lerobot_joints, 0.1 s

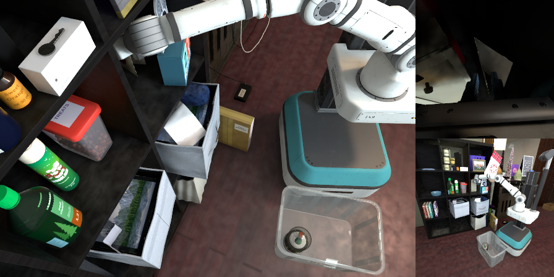R joints 75 52 48 129 -62 -99, 121 -803 874, -57 -54 -62, -68 73 -2, 23. Torso joints 248. Camera 736 -510 1438, -49 -7 -87, -6 100 -5
{"j1.pos": 74.6, "j2.pos": 51.6, "j3.pos": 48.0, "j4.pos": 128.7, "j5.pos": -62.1, "j6.pos": -99.1, "grip.pos": 21, "t1.pos": 248.4}

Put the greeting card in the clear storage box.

{"j1.pos": 75.1, "j2.pos": 52.2, "j3.pos": 46.9, "j4.pos": 128.6, "j5.pos": -61.9, "j6.pos": -99.6, "grip.pos": 21, "t1.pos": 248.4}
